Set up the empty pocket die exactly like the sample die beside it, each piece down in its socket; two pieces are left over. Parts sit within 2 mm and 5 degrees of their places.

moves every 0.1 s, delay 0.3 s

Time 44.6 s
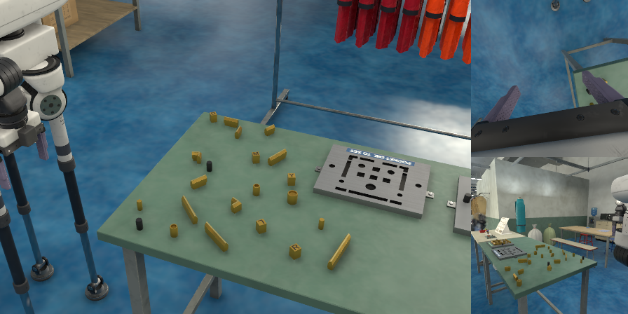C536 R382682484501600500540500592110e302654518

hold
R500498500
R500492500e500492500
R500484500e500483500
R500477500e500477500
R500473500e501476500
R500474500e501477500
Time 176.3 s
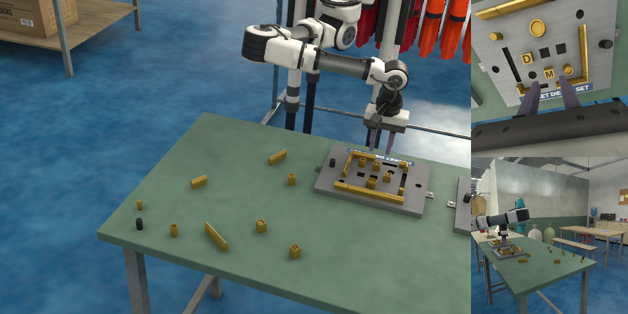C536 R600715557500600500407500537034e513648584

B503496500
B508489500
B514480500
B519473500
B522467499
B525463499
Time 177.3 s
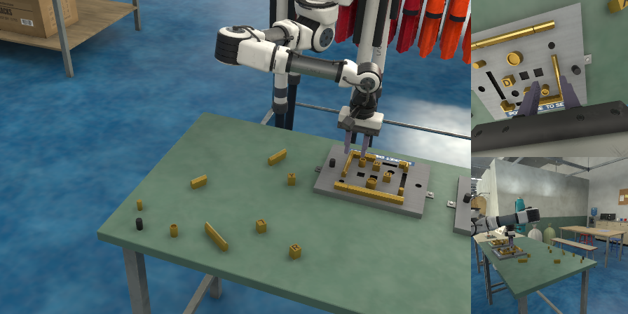C536 R577715552500600500407500537034e490648579

B519473499
B514480500
B509487500
hold
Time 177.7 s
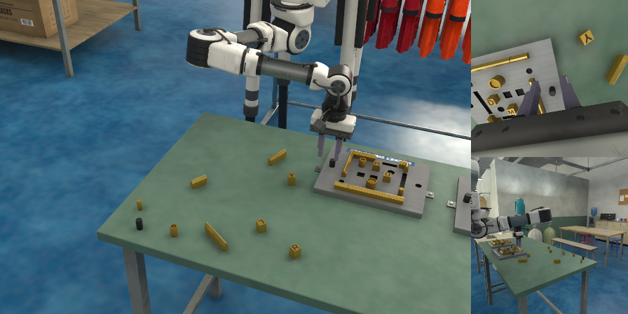C536 R559715548500600500407500537034e473648576

hold
hold
hold
hold
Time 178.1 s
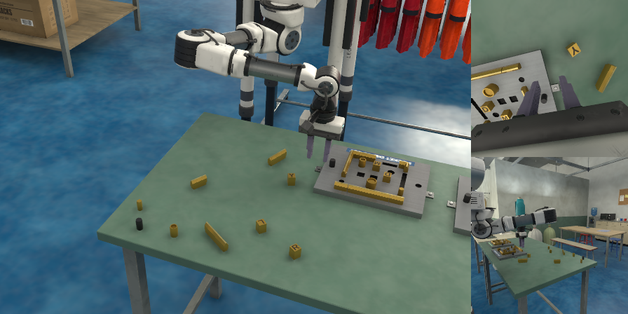C536 R555715547500600500407500537034e469648575

hold
hold
R499500500500500500497
R493500500500501500500
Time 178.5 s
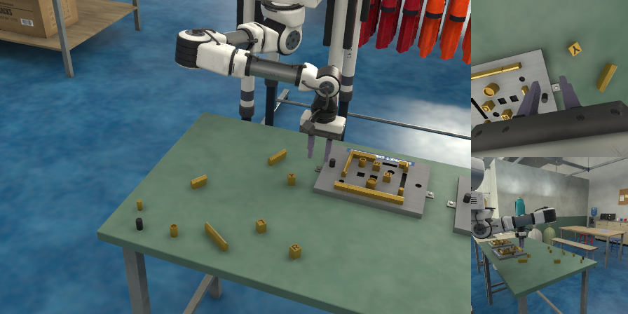C536 R556715547500600500407500537034e469648575

R485501499500503500500
R474501498500505500500
R464501498500507500500
R453502497500509500500e472500537
R445503496500510500500e471500543
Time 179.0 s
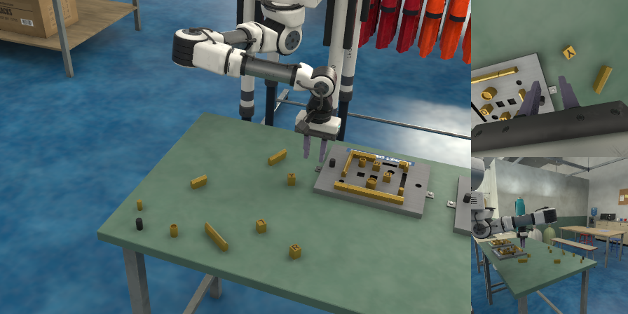C536 R549715547500600500409500541031e465648579

R441503496500511500500e474501545
R441503496500511500500e477502545
R441504496500511500500e481503543
R441504496500511500500e485502540
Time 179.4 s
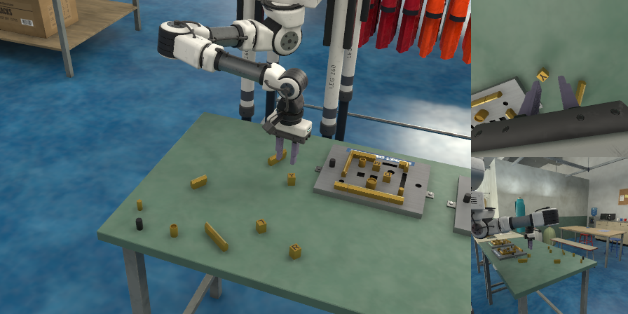C536 R527716545500600500416500554031e452649597

R441505496500511501500
R441506496500511501500
R444507496500510500500
R449508496500509500500e495505522
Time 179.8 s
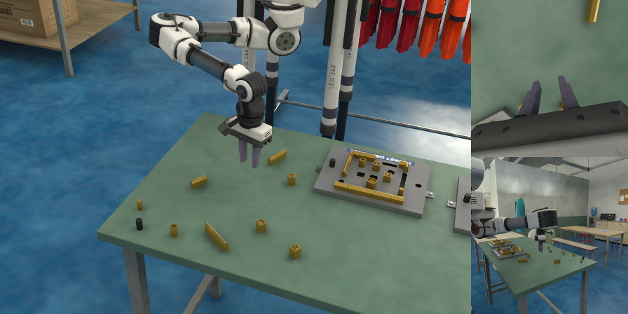C536 R502718543500600500426501567031e445650614

R457509497500508501500e497503515
R466509498500506501500e498502511
R478510498500504500500
R487509499500503500500
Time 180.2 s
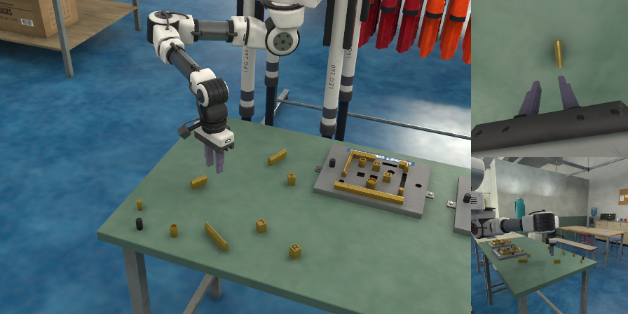C536 R480721541500600500436500576031e443653624

R495506500
R499502500
hold
hold
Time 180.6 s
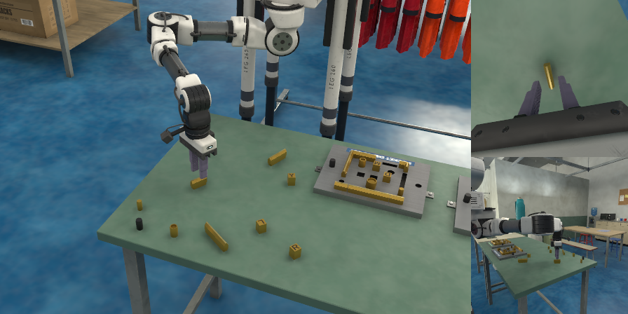C536 R473725540501600500439500579031e442655626

hold
R500507499
R499514499500501501500
R499517499
R500515500500501500469
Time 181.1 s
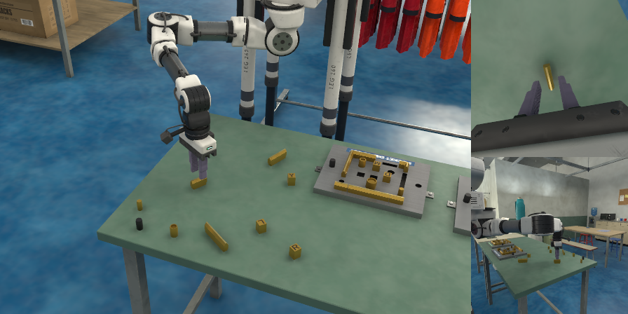C536 R473726540500600500439500579031e442655626

R500510500
R500504500
R500501500
hold
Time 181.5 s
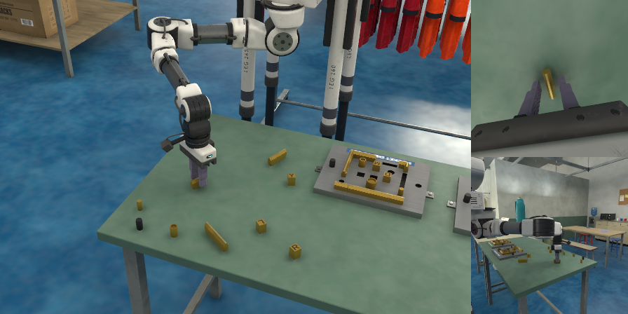C536 R473732540500600500440500580031e442659625

hold
hold
hold
hold
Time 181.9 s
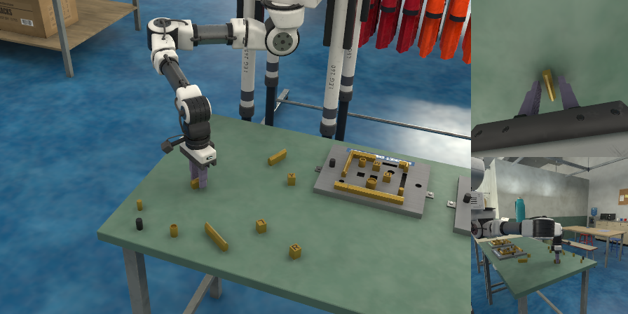C536 R473732540500600500440500580022e442659625

R500493500
R501485500e501488499
R505474501500501500500
R513467502500503500500
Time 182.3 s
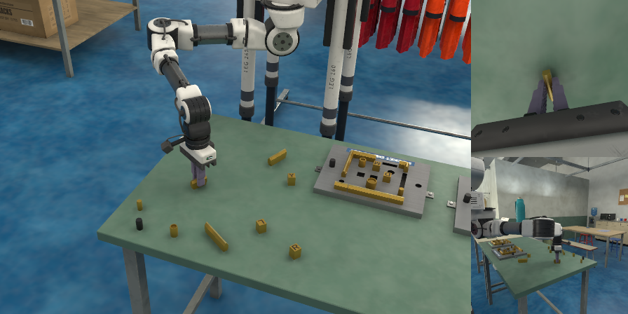C536 R473731540500600500440500580011e442659625

R531467505500506500500
R548472507500510500500e505481487
R559483509501512500500e506485479
R563493509501513500500e507489473
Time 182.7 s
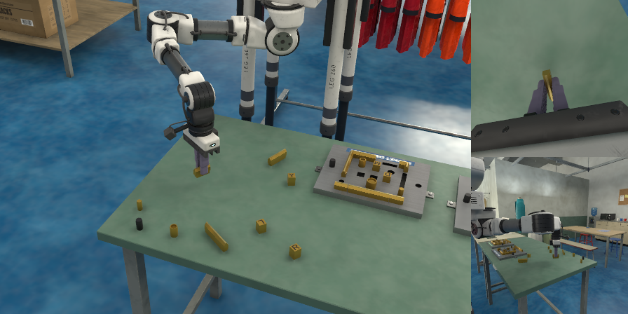C536 R479719541500600500444500583011e443652625

R565499510500514500500e509492468
R565500510500514500500e512493463
R565499510500514499500e516494459
R565500509500514499500e520494455
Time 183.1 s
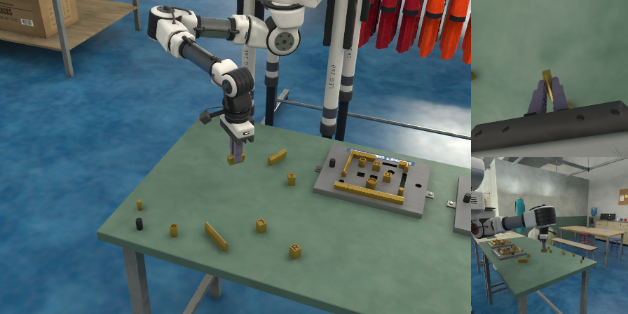C536 R505715545499600500461500592011e446646614

R564500509500514500500e527494450
R564500510500514500500e530494450
R565500510500514500500e536494449
R565500510500514499500e543494450
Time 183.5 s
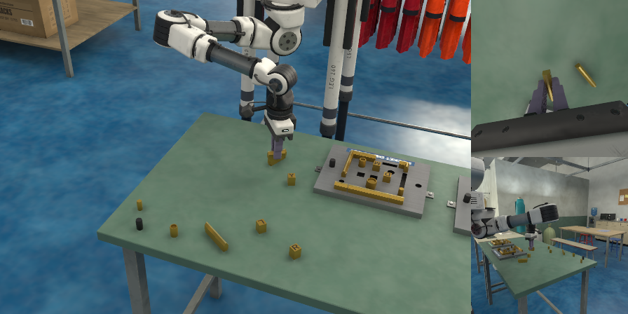C536 R533715550499600500481500598011e455643594

R564500509500514500500e548495452
R564499509500514500500e553496455
R564499509500514499500e557497460
R564500509499514499500e560497465
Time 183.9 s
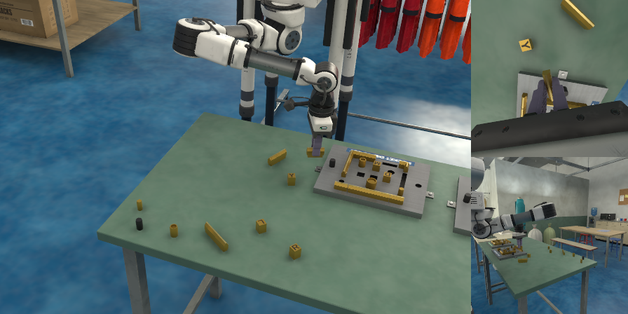C536 R561715555499600500501500600011e474640573

R564501509499514500500e563498470
R564502509500513500500e564501475
R558506508500512499500e558505481
R549512507500510499500e550506487
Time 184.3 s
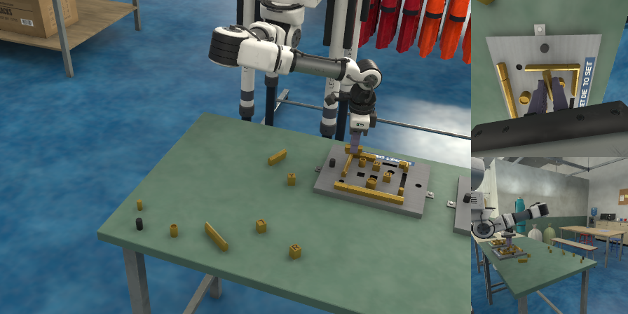C536 R589715559499600500522500598011e500639557

R531519504500507499500e534510492
R515524502
R504520500
R500512500
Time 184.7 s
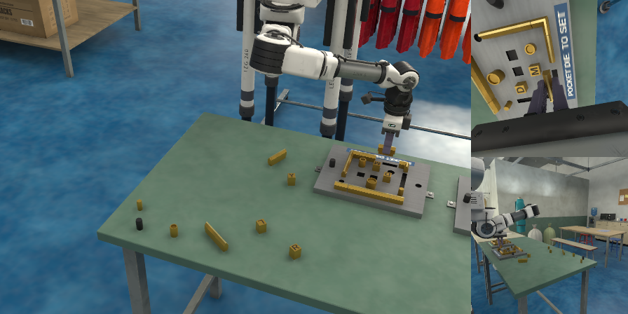C536 R610720563499600501536500593011e521642551

R499505500
hold
hold
hold
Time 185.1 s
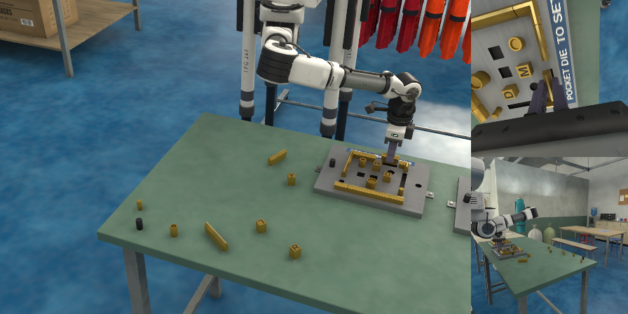C536 R611726563500600501536500593011e523646550

R501500500
R503501501499501500500
R504502501
R502503501
R500504501
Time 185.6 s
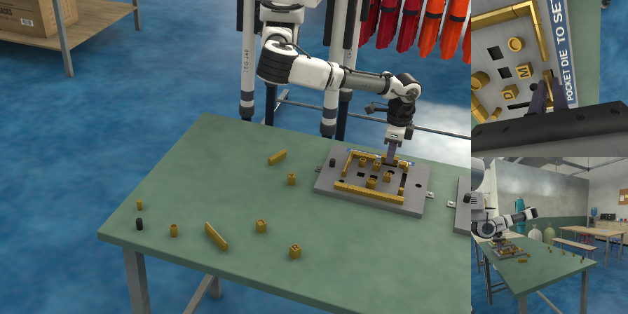C536 R611727563500600500537500593011e523646550

R500505500
R500505500
R500504500
R500503500
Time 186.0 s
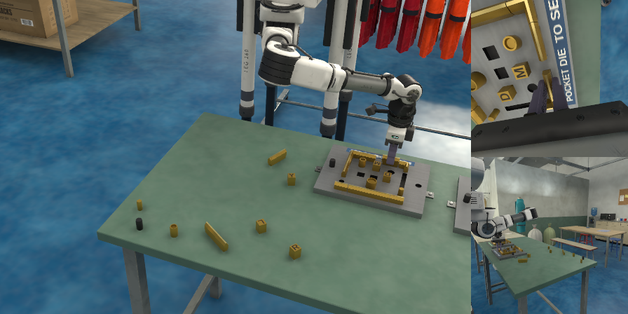C536 R612728563500600500537500593011e524647550

hold
hold
R500501500500500500510
R500501500500500500507
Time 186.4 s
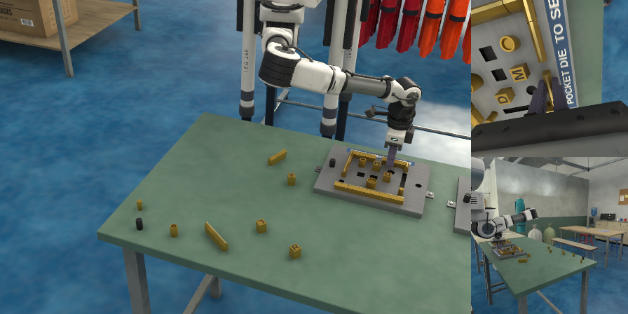C536 R612730563500600500537500593011e524648550

hold
hold
hold
R500500500
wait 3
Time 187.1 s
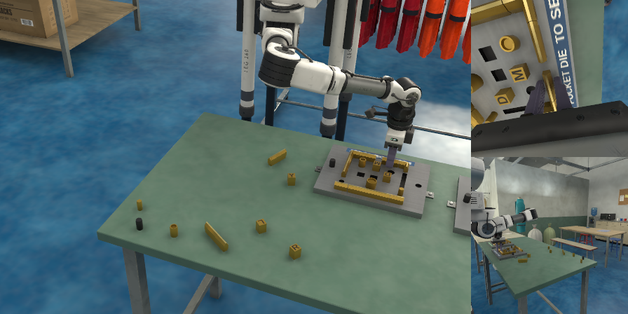C536 R612730563500600500537500593018e524648549

R500492500
R498484499500500500516e495490502
R489477497e487483505
R476474494
R458479490
R444488486
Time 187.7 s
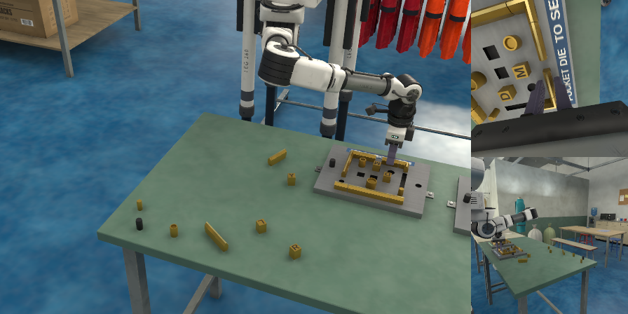C536 R611725563500600500537500593018e522644551

R437495484e437493523
R436498483e438494528
R436500484501501501500e442498531
R437500484e444500535
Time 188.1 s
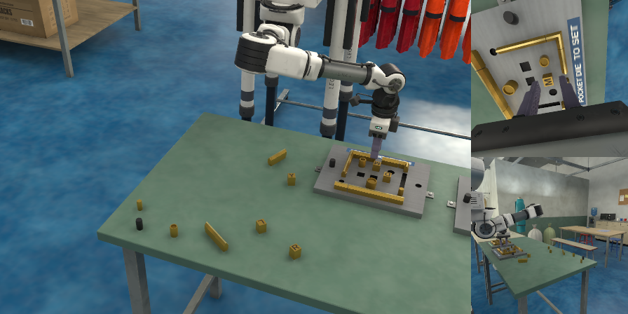C536 R592718558501600499537500593034e499640557

R436500483e448500539
R436500484e454501541
R437500484500501500500e459501542
R437500483e464502542
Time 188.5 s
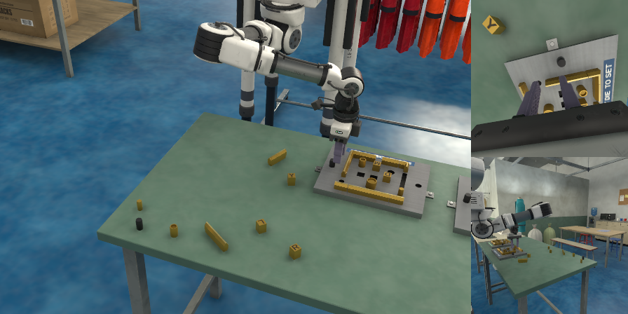C536 R564718550500600500538500593034e474639572

R436500483e470502541
R436500483e474504539
R436500483e479505535
R437500483e483503532
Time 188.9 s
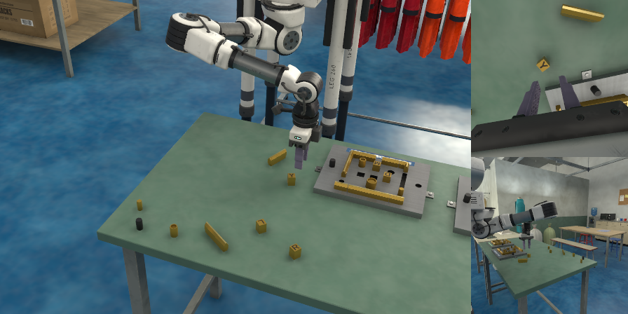C536 R537717542501600500538500592034e458641590

R437500483e487504527
R436500483500501501500e489505524
R436500483e491505520
R436500483e493507515
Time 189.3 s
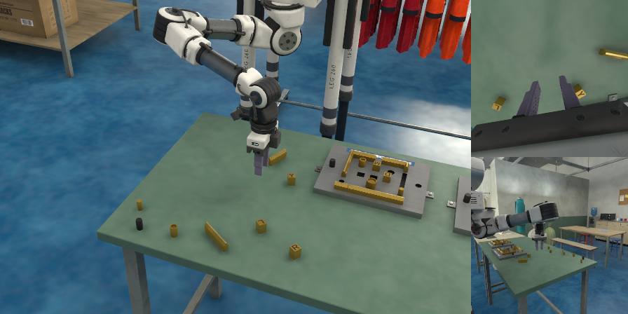C536 R509717535501600500538500592034e450643604

R436500483e495506511
R436500483e497506506
R436499482499501501500e499506500
R437500483e500507495
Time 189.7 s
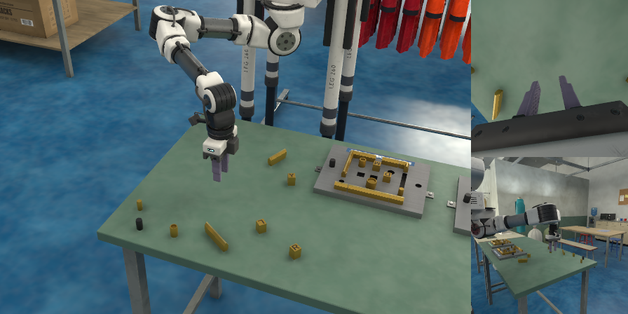C536 R482717527500600500539499592034e447646611

R440502484e501510491
R445505485e502512488
R455509486e503512486
R466513489e503512487
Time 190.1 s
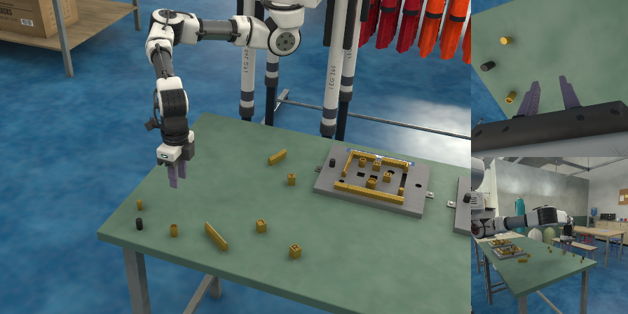C536 R455717520500600500540500592034e447649610

R480514493e502510491
R491513496e501508495
R497508498e501502497
Re500502499
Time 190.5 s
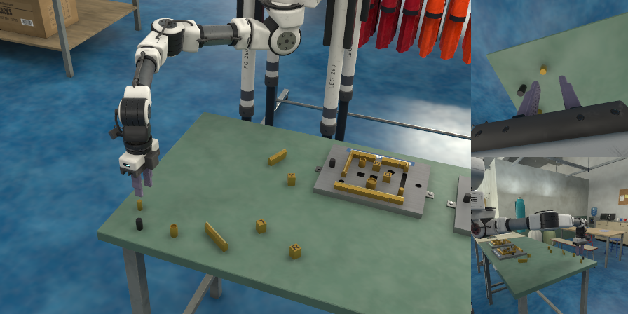C536 R437722515500600500540500592034e448654605

hold
R501499499500501500500
hold
hold
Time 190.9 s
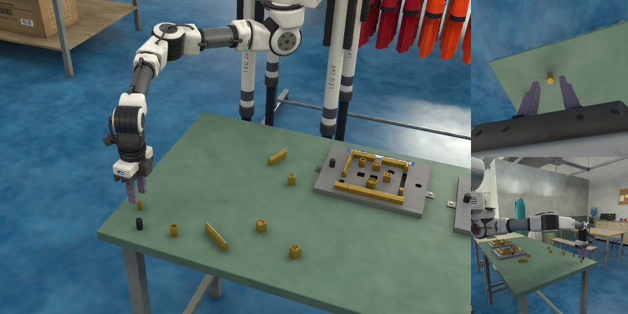C536 R435725514500600500540500592034e448655604

R501507501
R501514501
R501517501
R501515500500500500466
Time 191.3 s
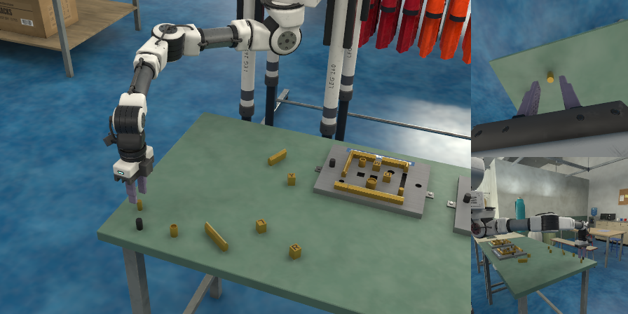C536 R435725514500600500541500591034e448656604

R500510500
R500505499
hold
R500500500
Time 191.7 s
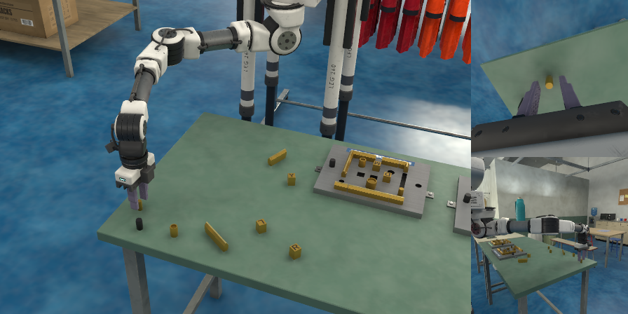C536 R436732515500600500541500591034e448660604

Re500497500
hold
hold
hold
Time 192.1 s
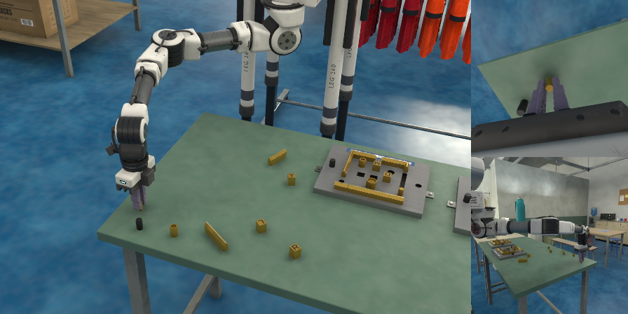C536 R436732514500600500541500591013e448659604

hold
R500494500
R501485500
R505474501500501500500
R513467503500504500500
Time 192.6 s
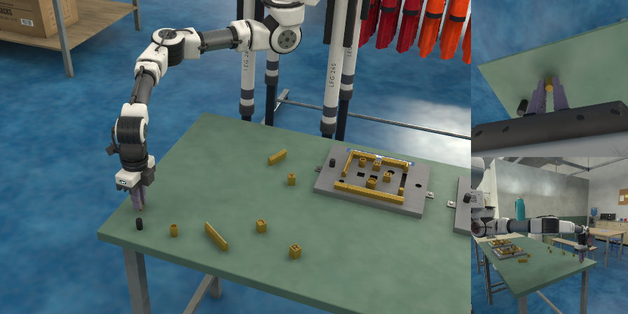C536 R436732514500600500541500591013e448659604

R531467506500510500500e498478511
R547472509500515500500e499475511
R558483512501518499500e500479509
R563493513501520499500
